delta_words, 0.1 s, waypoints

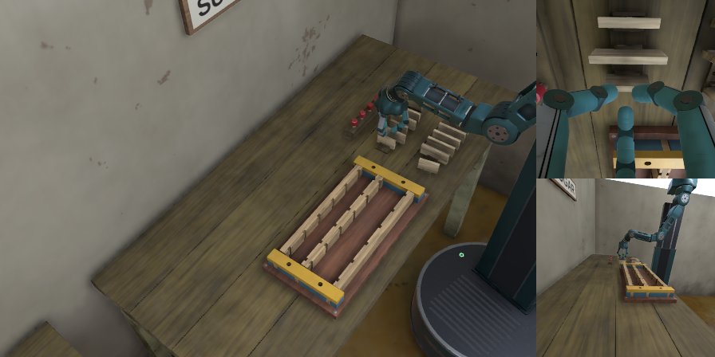R 292 1184 1172, 0 100 0, 37 0 -93, 19, tips 0 -19 151, 15 8 150, -16 9 150. Base. Camera 1260, -6 77 64, 100 7 0

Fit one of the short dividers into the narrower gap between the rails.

R right 3 down 13 away 2 tipaway 0 open 9t500496502i505503502m496503502 B499500500
